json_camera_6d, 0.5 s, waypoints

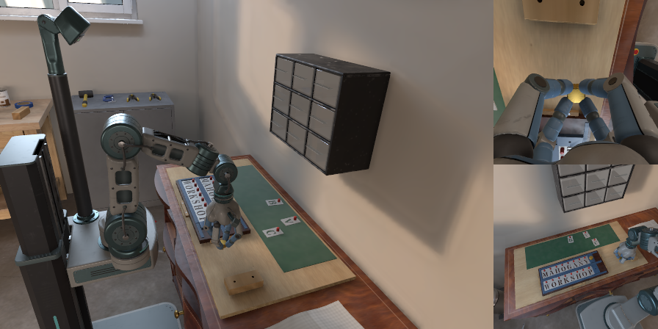R -77 248 1050, -4 90 43, -94 -18 29, 21, tips 0 -19 157, 20 0 157, 0 21 158, -20 0 158. Base. Camera 775, 4 -90 -43
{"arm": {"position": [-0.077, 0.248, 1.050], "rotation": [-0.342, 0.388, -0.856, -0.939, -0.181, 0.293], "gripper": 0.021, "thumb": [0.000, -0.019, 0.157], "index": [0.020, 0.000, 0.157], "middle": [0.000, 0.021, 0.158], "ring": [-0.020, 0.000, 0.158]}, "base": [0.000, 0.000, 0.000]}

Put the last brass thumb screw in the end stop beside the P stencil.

{"arm": {"position": [-0.108, 0.211, 1.126], "rotation": [-0.004, 0.430, -0.903, -0.999, -0.039, -0.015], "gripper": 0.006, "thumb": [0.000, -0.008, 0.153], "index": [0.006, 0.000, 0.150], "middle": [-0.001, 0.005, 0.150], "ring": [-0.004, 0.000, 0.150]}, "base": [0.000, 0.000, 0.000]}
